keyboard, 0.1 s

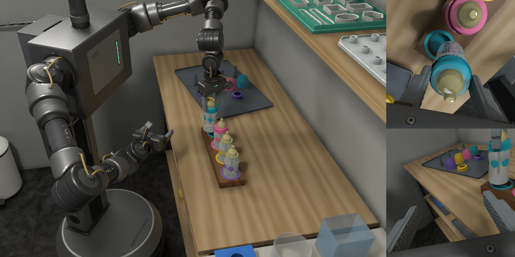R -126 891 1160, 33 20 92, 94 0 -34, 88. L 78 874 1303, 0 100 0, -82 0 -58, 53. Base. Camera 1855, 0 61 80, 100 -1 0

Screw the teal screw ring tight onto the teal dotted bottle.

L> d6 f3 w3 q3 x8
